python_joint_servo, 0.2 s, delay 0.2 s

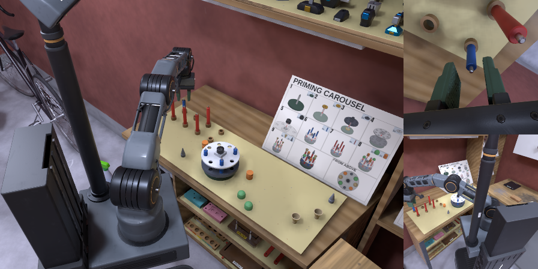R joints -65 57 49 0 75 -8, 319 556 94, -1 -1 -100, -96 29 1, 32. Torso joints 531. Base. Camera 79 -675 922, 19 74 -64, 97 -26 -2
arm.servo_j([-1.134, 0.988, 0.853, 0.004, 1.308, -0.144])
arm.gripper.move(0.032)
torso.move(0.531)
base.move(0.000, 0.000, 0.000)

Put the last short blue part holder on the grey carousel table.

arm.servo_j([-1.135, 1.007, 0.882, 0.004, 1.261, -0.143])
